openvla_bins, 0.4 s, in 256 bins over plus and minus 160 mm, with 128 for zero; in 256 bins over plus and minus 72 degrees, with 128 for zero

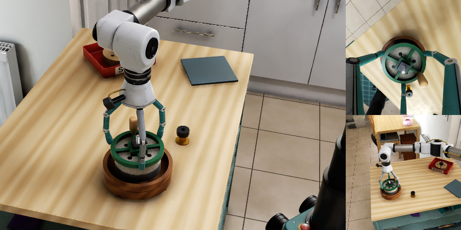R -88 79 1262, -5 80 60, -22 -60 77, 127, tips 0 -68 199, 60 36 200, -63 37 199. Base. Camera 932, 4 -80 -60

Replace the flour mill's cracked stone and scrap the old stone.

133 90 104 128 123 124 203 128 121 128 133 131 128 123 131 128 128 128 128
